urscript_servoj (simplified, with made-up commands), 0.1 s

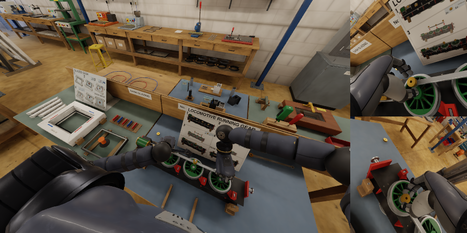R joints 80 15 -113 89 106 -91 -138, 383 -93 162, 1 0 -100, -86 -51 -1, 17, tips 14 29 124, 25 60 125, 6 61 125, -10 43 56, -22 42 51. L joints 1 36 -40 133 -7 -94 69, 377 189 163, 1 -1 -100, -94 -35 0, 33, tips 15 -23 125, 24 -70 125, 7 -71 125, -10 -40 66, -21 -39 60. Torso joints 901. Base. Camera 120 36 771, 60 30 -74, 45 -89 0
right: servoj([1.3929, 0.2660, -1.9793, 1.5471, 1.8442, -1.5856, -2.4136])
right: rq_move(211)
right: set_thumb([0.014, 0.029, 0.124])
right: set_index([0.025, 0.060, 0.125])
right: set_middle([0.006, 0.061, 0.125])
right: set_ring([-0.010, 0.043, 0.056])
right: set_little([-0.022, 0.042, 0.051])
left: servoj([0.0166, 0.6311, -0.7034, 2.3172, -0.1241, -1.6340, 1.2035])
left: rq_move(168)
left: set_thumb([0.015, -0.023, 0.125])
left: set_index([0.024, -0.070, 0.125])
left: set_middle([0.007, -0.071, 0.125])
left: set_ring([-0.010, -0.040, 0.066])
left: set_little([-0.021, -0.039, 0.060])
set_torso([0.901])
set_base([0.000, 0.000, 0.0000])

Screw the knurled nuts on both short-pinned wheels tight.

right: servoj([1.3926, 0.2631, -1.9792, 1.5455, 1.8440, -1.5857, -2.4121])
right: rq_move(250)
right: set_thumb([0.017, 0.049, 0.118])
right: set_index([0.023, 0.051, 0.122])
right: set_middle([0.006, 0.052, 0.122])
right: set_ring([-0.011, 0.043, 0.055])
left: servoj([0.0244, 0.5376, -0.7062, 2.2852, -0.2158, -1.7647, 1.2734])
left: set_thumb([0.015, -0.022, 0.125])
left: set_middle([0.007, -0.072, 0.125])
left: set_little([-0.021, -0.039, 0.059])
set_base([0.000, 0.000, -0.0002])
